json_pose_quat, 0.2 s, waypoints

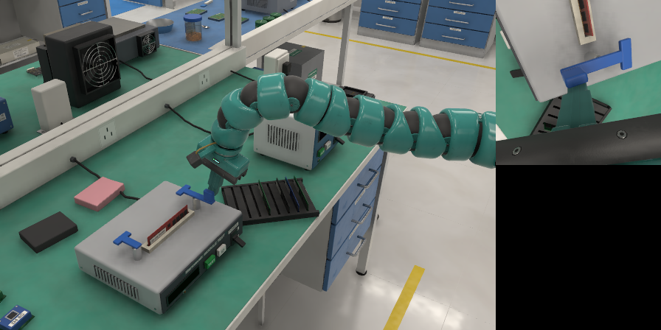R 701 -539 138, 19 -20 -96, 68 -68 28, 0. Camera 826 359 797, -19 -82 -55, -98 22 1
{"arm": {"position": [0.701, -0.539, 0.138], "rotation": [0.129, 0.915, 0.378, 0.051], "gripper": 0.000}}

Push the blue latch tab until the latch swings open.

{"arm": {"position": [0.701, -0.539, 0.153], "rotation": [0.127, 0.918, 0.372, 0.056], "gripper": 0.028}}
